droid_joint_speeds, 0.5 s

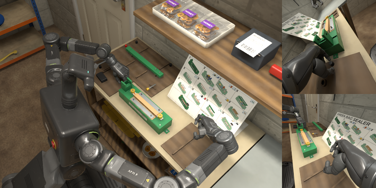R joints 119 65 -101 76 148 -76 -36, 525 -304 948, -28 44 -85, 64 75 18, 21, tips 16 22 106, 17 72 108, 6 43 74, -10 40 66, -22 39 59. L joints 92 79 -82 125 105 -47 -26, 420 213 823, 6 -12 -99, -42 90 -14, 16, tips 14 -23 123, 15 -66 125, 7 -42 71, -10 -40 64, -22 -40 57. Torso joints 151. Base. Camera -15 -746 2000, 32 55 -77, 86 -51 0

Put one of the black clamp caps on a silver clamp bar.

[0.00, 0.00, 0.00, -0.01, 0.00, 0.00, 0.00, 0.79, 0.000, 0.000, 0.000, 0.000, 0.000, 0.000, 0.000, 0.000, 0.000, 0.000, 0.000, 0.000, 0.000, 0.000, 0.000, 0.00, 0.00, 0.00, 0.00, 0.00, 0.00, 0.00, 0.91, 0.000, -0.013, 0.000, 0.000, 0.009, 0.000, -0.002, -0.002, 0.003, 0.000, 0.000, 0.002, 0.002, 0.002, 0.006, 0.000, 0.000, 0.000, 0.000]
